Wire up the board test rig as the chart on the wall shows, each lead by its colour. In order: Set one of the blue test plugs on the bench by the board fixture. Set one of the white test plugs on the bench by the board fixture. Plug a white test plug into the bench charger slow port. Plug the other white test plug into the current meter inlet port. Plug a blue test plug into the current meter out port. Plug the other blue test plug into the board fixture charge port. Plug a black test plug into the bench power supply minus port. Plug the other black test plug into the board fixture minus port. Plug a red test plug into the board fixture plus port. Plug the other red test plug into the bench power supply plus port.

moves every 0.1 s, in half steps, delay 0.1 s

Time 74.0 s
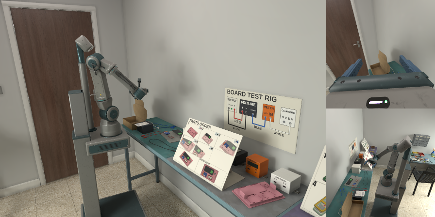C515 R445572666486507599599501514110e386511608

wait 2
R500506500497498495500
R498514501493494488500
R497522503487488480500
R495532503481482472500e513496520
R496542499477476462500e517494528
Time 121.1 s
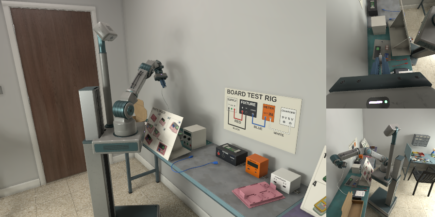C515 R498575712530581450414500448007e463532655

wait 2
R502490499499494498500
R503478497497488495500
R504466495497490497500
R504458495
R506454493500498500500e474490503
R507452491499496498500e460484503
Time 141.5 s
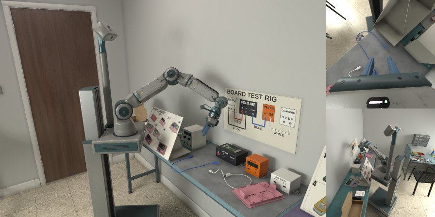C515 R554629567453588506513500599038e510539598

R501500496 B503500454
B503500443
B503500434
B504500427
R499500498 B504500422
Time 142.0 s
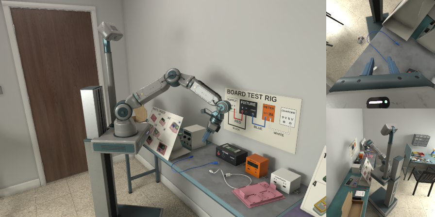C515 R549629541455588514531500595038e512540582

B504500419
B504500417
B505500419
B504500424
B504500431
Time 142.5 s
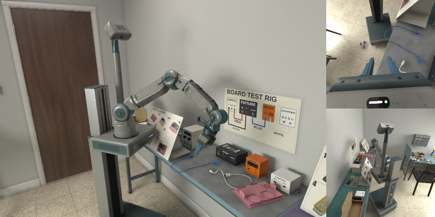C515 R533629504461588526557500582038e509540554

R499498502 B503500439
B503500449
B502500461
R501500502 B502500475
B501500488
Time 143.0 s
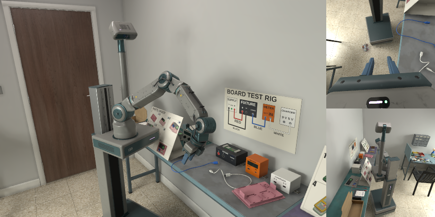C515 R517629483467588533571500570038e502539535

R503500503 B502500498
B504500501
B507500501
B508500500
B506500500
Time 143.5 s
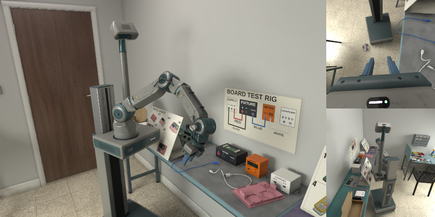C515 R518629481467588534572500570038e503539532

hold
hold
B500500500
B501500500
hold
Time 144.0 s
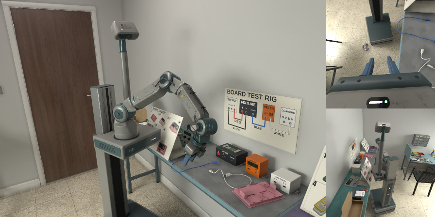C515 R519629480467588534572500570038e504539531

B502500500
B502500500
B503500500
B503500500
B503500500
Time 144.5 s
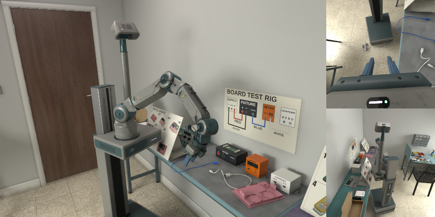C515 R520629479467588534572500570038e505539531

B503500500
B504500500
B505500500
B505500500
B504500500
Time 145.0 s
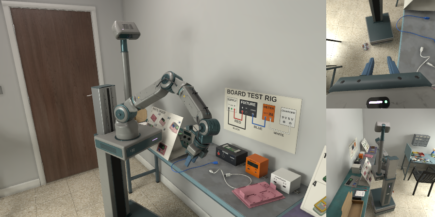C515 R522629478467588534572500570038e506539530

B504500500
B505500500
B506500500
B506500500
B505500500
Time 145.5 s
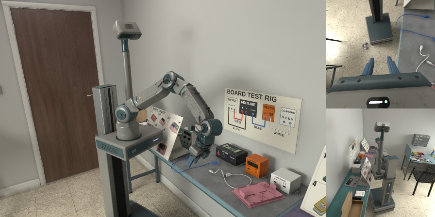C515 R524629476467588534572500570038e508539528

B505500500
B505500500
B506500500
B506500500
B506500500
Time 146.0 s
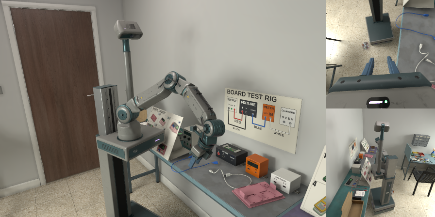C515 R526629475467588534572500570038e510539526

B498500500
hold
hold
hold
hold
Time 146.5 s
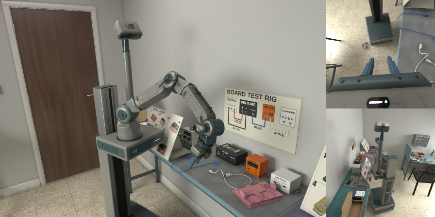C515 R525629475468588533572500570038e510539526

hold
hold
hold
hold
hold
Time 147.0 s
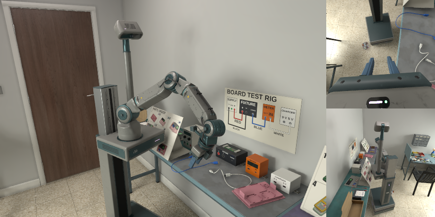C515 R526629475467588534572500570038e510539526

hold
hold
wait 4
B497500500
R499498502500498500506 B500500500
R501490511502490501500
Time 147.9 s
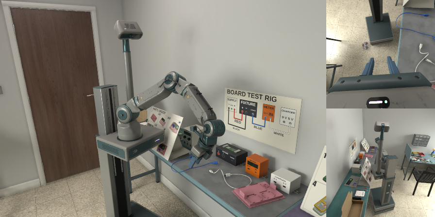C515 R525629475467588534572500570042e510539526

R505482520506480502500
R509474534508470502500
R506462545510460503500
R508458552512452503500
R512456553513448506500
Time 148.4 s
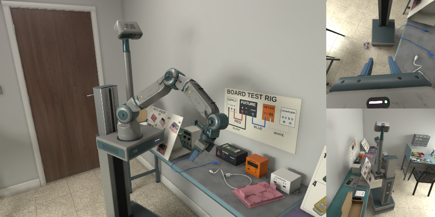C515 R527623482458586530553496585044e510536531

R511454555513448506500
R511454555513448504500
R511456555513446504500
R512456553513446506500e492472552
R513460556513446506500e492474550
